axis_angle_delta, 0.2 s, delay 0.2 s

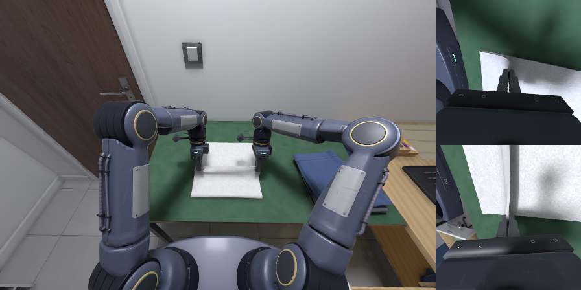R 439 -177 857, -40 1 -92, 92 -3 -40, 3. L 446 83 857, -39 0 -92, 92 -3 -39, 3. Base. Head 0 49. Camera 52 -1 1462, 66 0 -75, 0 -100 0

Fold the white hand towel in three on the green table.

right position: 0.5 0.0 -2.3; rotation: 0.03 1.00 0.03 2.6; gripper: 0.1
left position: 0.6 0.0 -2.3; rotation: -0.03 1.00 0.01 2.8; gripper: 0.1
base: 0.0 0.0 0.0
